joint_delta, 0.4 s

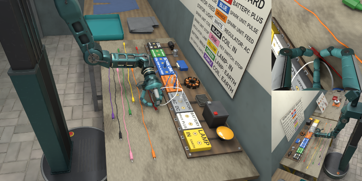R joints -5 10 72 -75 -83 -83, 456 -156 7, 10 -55 -83, -13 82 -56, 22, tips 0 -20 137, 17 10 136, -16 9 135. Torso joints 746. Base. Camera 232 -894 755, 13 75 -65, 99 -14 3

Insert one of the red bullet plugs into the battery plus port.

R502501492500503505491t500505500i496498501m503498501 B500500500
